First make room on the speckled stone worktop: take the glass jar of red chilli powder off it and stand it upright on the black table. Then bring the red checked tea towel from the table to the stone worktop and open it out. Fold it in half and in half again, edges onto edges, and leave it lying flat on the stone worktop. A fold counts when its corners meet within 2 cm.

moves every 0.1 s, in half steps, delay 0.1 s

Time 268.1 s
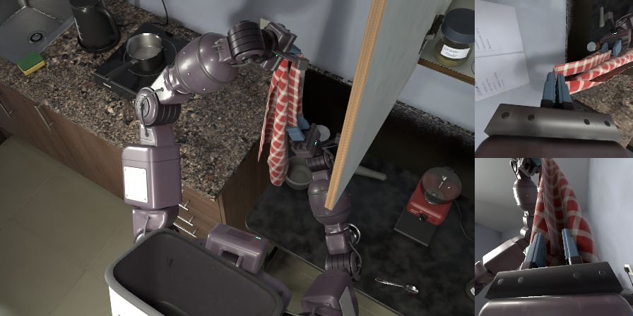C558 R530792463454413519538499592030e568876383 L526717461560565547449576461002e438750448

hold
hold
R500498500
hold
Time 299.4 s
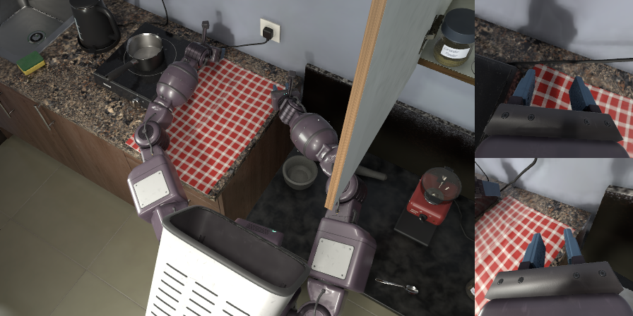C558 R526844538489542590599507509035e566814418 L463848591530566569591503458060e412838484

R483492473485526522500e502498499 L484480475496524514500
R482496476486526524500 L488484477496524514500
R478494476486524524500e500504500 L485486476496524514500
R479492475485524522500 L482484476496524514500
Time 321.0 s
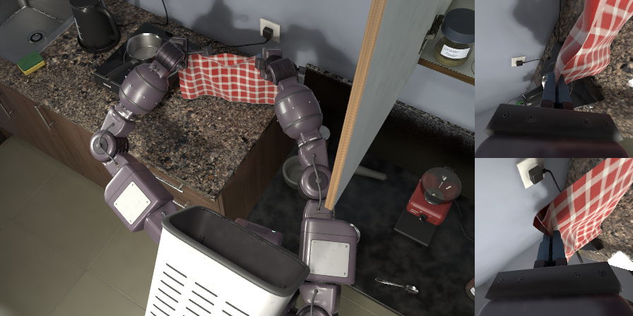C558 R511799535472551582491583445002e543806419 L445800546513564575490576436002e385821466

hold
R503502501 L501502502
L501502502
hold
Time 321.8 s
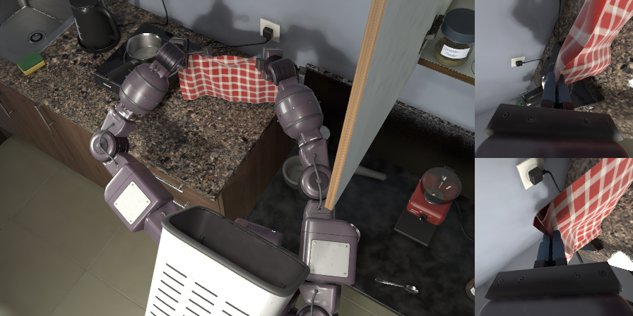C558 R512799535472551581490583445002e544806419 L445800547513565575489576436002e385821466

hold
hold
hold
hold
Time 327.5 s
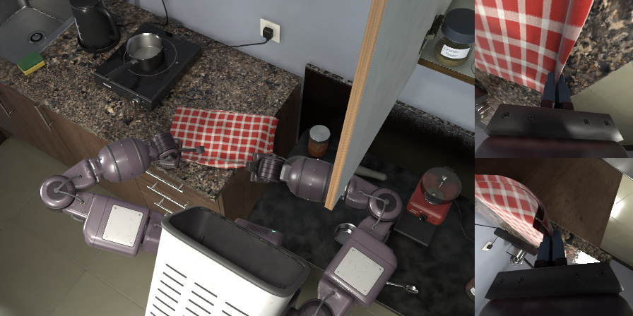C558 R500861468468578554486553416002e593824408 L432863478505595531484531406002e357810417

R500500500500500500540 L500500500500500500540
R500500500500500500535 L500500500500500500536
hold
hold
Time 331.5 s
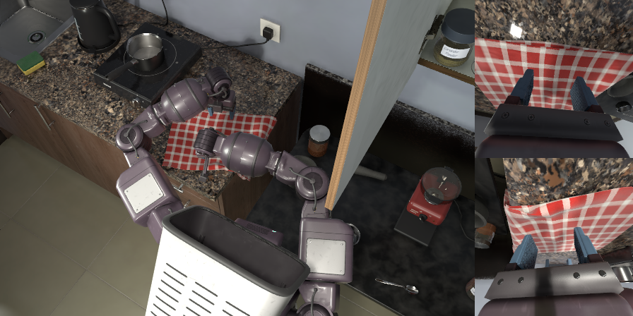C558 R467856478505594535401501512065e540813422 L473857522500600499598500481065e401834479

L501504502
R499498498
hold
hold
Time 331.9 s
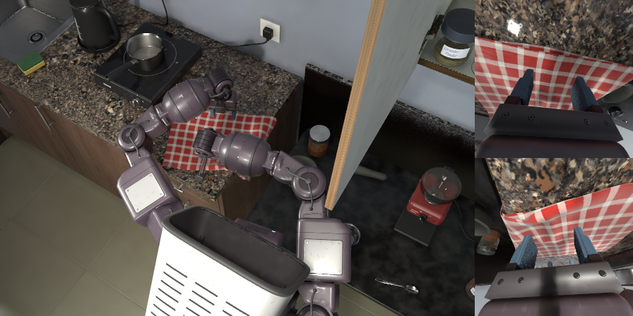C558 R467857478505594534401500515065e540813421 L474858522500600500599500484065e401834479

R505516502e505494497 L504516500
R511528503 L510528497
R513532502 L510534497
R510530501 L506530499
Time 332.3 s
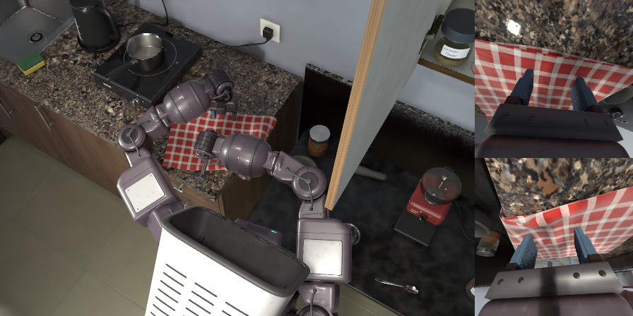C558 R468861479505594534401500514065e541814422 L475862522500600500599500483065e401835479

R505522502 L502522499
R500518500 L502518499
R500512500 L500512500
hold
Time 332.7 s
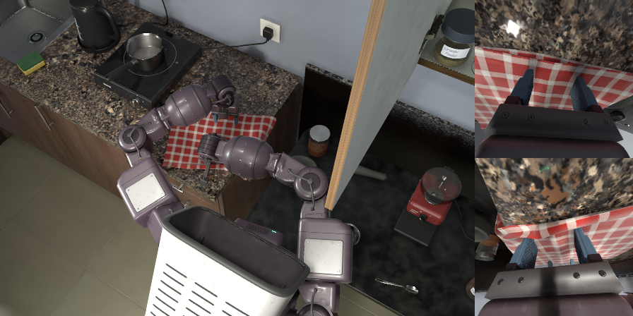C558 R469865479505594534401500514065e542816422 L475867522500600500599500484065e401836479

hold
R498508501500500500490 L500506500500500500490
R498508501500500500490 L501506502500500500490
R500508500500500500490 L501506502498500501490
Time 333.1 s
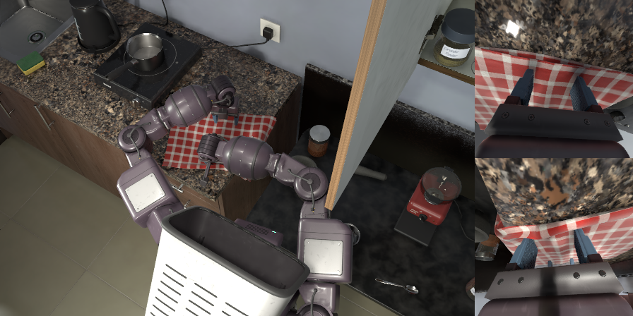C558 R469865479505594534401500515065e542816422 L475867522500600501599500484065e401836479

hold
hold
R499508503500500500497 L498506501500500500497
hold
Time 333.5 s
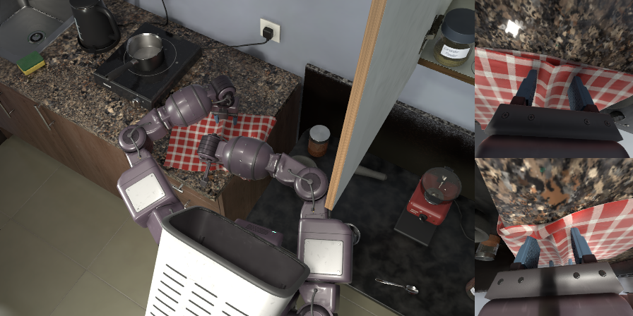C558 R469865479505594534401500515055e542816422 L476867522500600500599500484055e401836479

hold
hold
hold
hold
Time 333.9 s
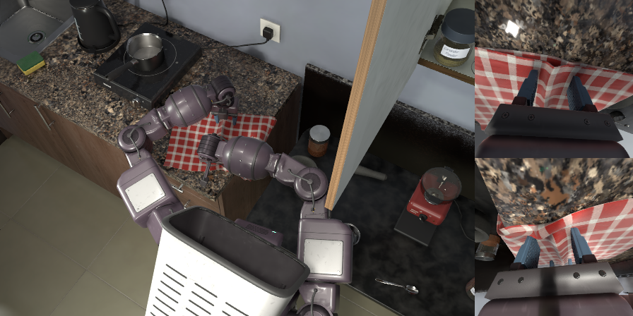C558 R469865479505594534401500515054e542816422 L475867522500600500599500484053e401836479

hold
R499508503500500500490 L499506503498500501490
R499508503500500500490 L499506503498500501490
R501508502500500500497 L501506502500500500490
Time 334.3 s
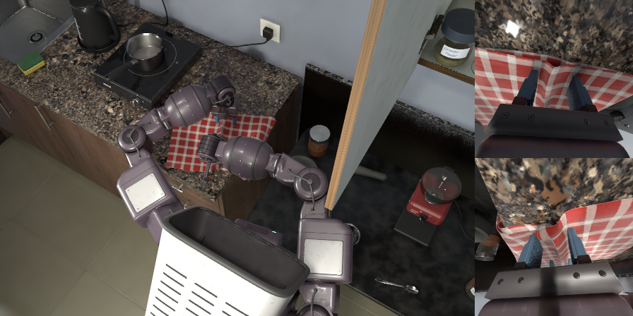C558 R469865479505594534401500515043e542816422 L475867522500600500599500484053e401836479

L500506500500500500490
L498506501
hold
R498508501
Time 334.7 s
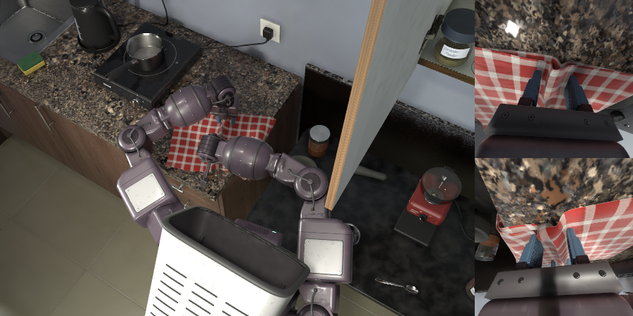C558 R469865479505594534401500515040e542816422 L475867522501600500599500484043e401836479

hold
hold
hold
R499508503500500500490 L501506502498500501490
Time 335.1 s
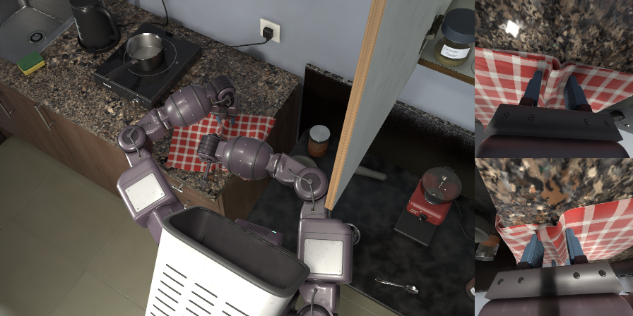C558 R469865479505594534401500515040e542816422 L475867522501600500599500484040e401836479

L501506502498500501490
L499506503500500500497
hold
hold
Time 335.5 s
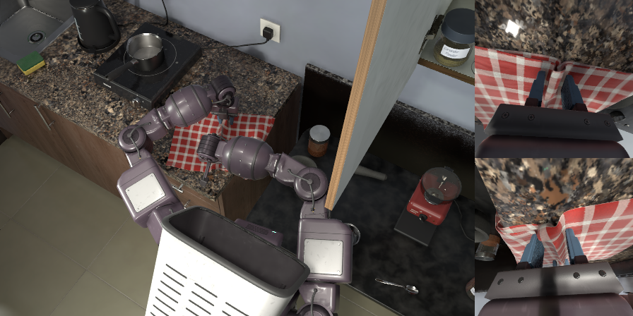C558 R469865479505594534401500515033e542816422 L475867522500600500599500484031e401836479

R500508500500500500497
hold
hold
R498508501498500501490 L501506502498500501490
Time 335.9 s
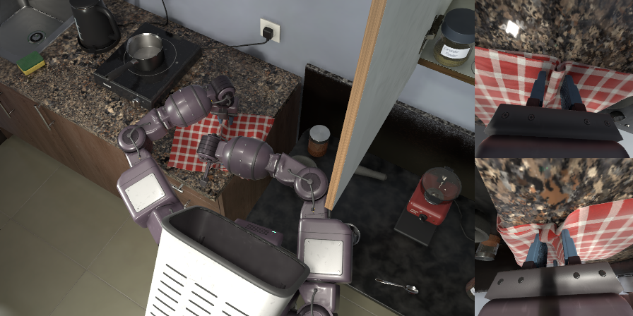C558 R469865479505594535401500515027e542816422 L475867522500600500599500483028e401836479

L501506502498500501490
R501508502499500498497 L501506502500500500497
hold
hold
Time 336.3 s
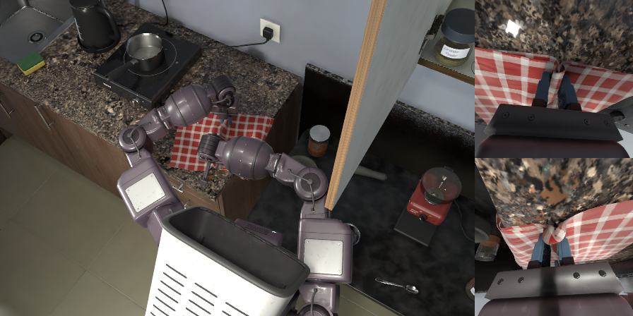C558 R469865479505594534401500515016e542816422 L475867522500600500599500484018e401836479

hold
R498508501500500500492 L498506501498500501492
hold
R500508500500498500497
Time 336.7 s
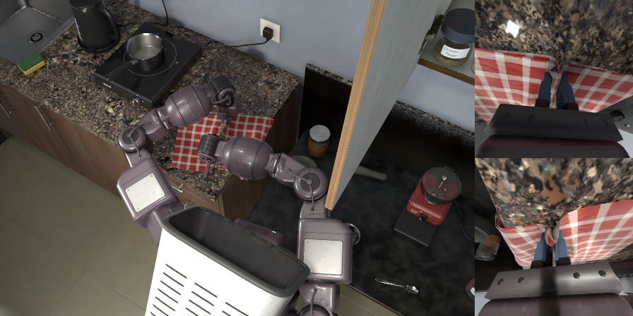C558 R469865479505594534401500515006e542816422 L475867522500600500599500483012e401836479

L501506502500500500500
L501506502500500500494
hold
hold
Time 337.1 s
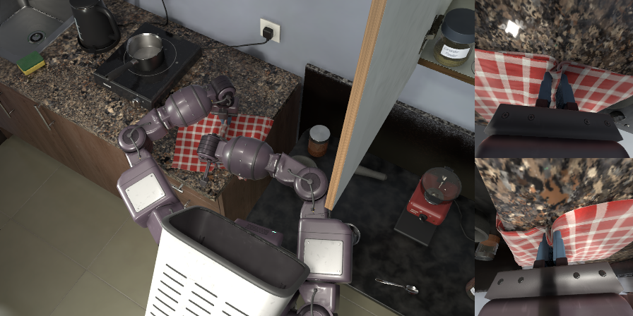C558 R469865479505594534401500514004e542816422 L475867522500600500599500483012e401836479

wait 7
L499496503500500500534
L499488503
L501488502
L504494500
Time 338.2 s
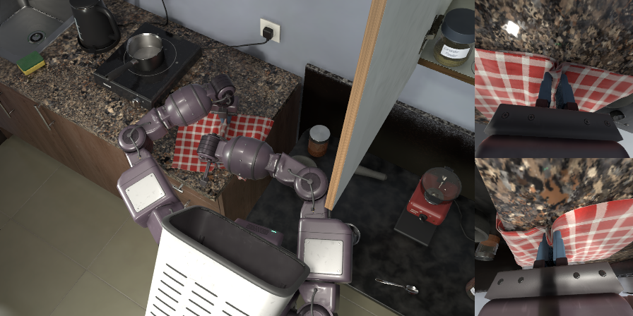C558 R469865479505594534401500514004e542816422 L475865522501600500599500483026e401836479

L504500500
L504500500
hold
L504502500
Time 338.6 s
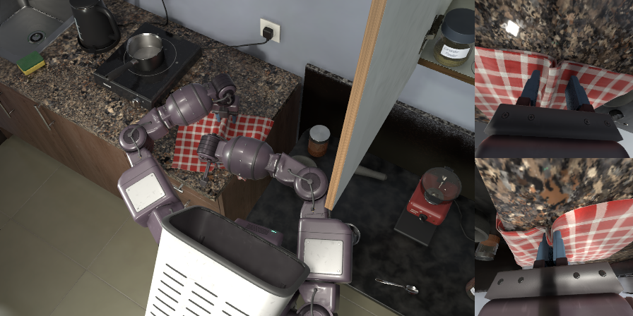C558 R469865479505594534401500514004e542816422 L476864522500600500599500483046e402836479

L504504500
L503508501
L501514502
L500518500
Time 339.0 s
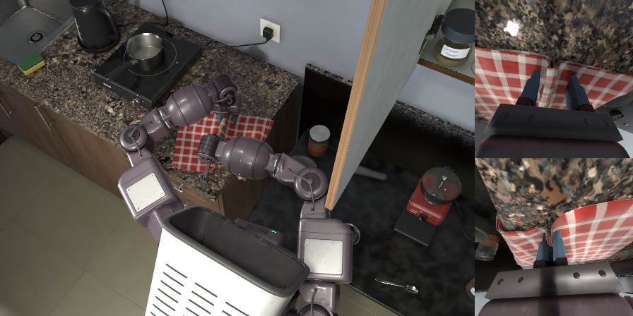C558 R469865479505594534401500514004e542816422 L477866522501600500599500483046e402837479

L500514500
hold
hold
L500506500498500501492
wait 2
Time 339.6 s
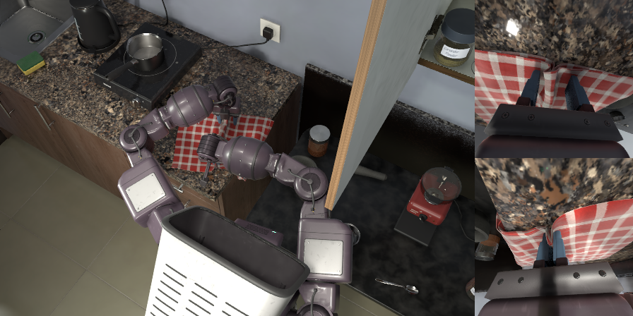C558 R469865479505594534401500514004e542816422 L477867521500600500599500483046e402837479

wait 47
L501506502500500500490
hold
hold
hold
hold
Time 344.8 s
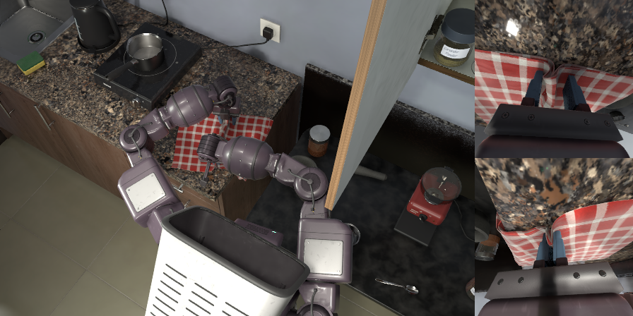C558 R469865479505594534401500514004e542816422 L477867521501600500599500483028e402837479

hold
L501508502498500501492
hold
hold
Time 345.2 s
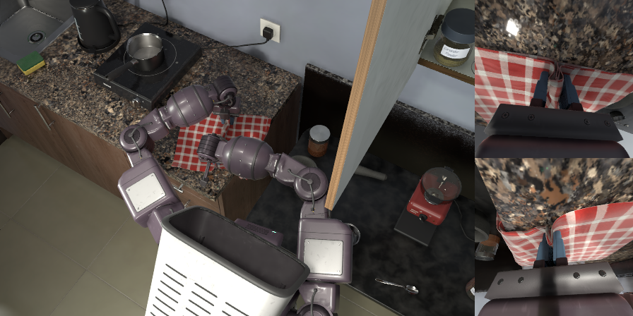C558 R469865479505594534401500514004e542816422 L477867521500600500599500483020e402837480

L498506501500500500490
hold
hold
L501508502
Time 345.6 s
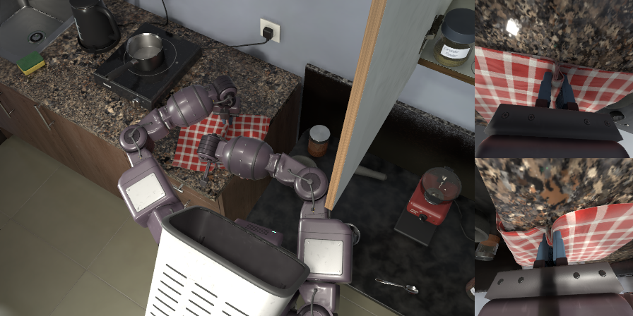C558 R469865479505594534401500514004e542816422 L477867521500600500599500483012e402837479

L501508502500500500494
hold
hold
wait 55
R501482502 L501482502
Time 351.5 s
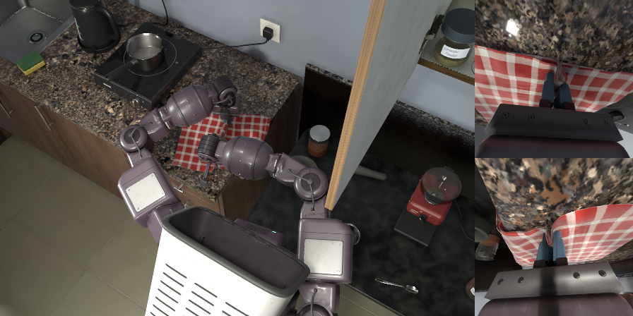C558 R469865479505594534401500514004e542816422 L477867521500600500599500483005e402837479

R501456502e498486496 L501458502
R501434502e498488496 L500440500
R499432498e497496499 L497436499500498500500
R504434503498496496500e490496499 L496436505498494496500e508476502
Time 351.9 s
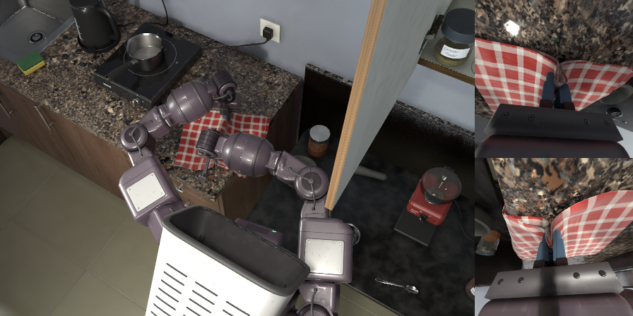C558 R469855479505594534401500514004e542814422 L477857521501600500599500483005e404834480

R507432508497492490500e483492498 L495436507499492494500
R508424507500488487500e479484495 L490426507500488491500
R507422505500486484500 L488424507499486489500
R513428511499486485500 L486430512498484488500
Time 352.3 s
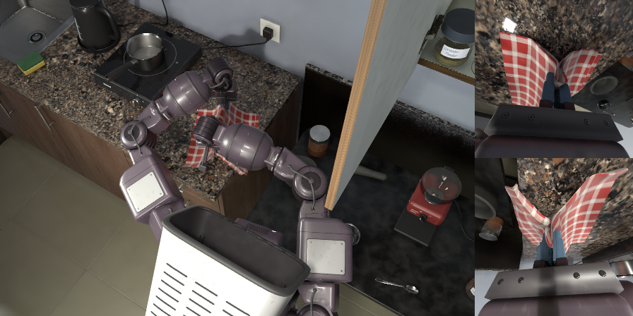C558 R470839480509594534401507507004e537810420 L475841523506600500599494491005e405829480

R515436515499484485500e477456483 L484436516500482487500e496470493
R517444518500476484500 L479444516500476488500
R516448521503468485500 L475450516502470487500
R519458526501466486500 L474460519502468487500
